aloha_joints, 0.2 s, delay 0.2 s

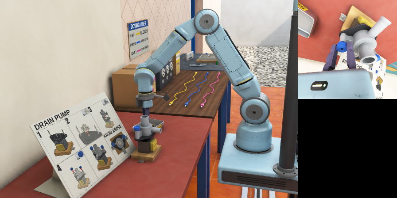R joints 2 25 19 111 -25 52 -31, 506 101 153, 1 0 -100, -65 76 -1, 24. Torso joints 545. Base. Camera 51 1283 643, 33 -89 -30, -94 -33 -5
[0.027, 0.442, 0.325, 1.942, -0.439, 0.910, -0.536, 0.34, 0.545, 0.000, 0.000, 0.000]

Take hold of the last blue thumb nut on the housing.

[-0.150, 0.445, 0.095, 1.909, -0.299, 0.916, 0.244, 0.00, 0.545, 0.000, 0.000, 0.000]
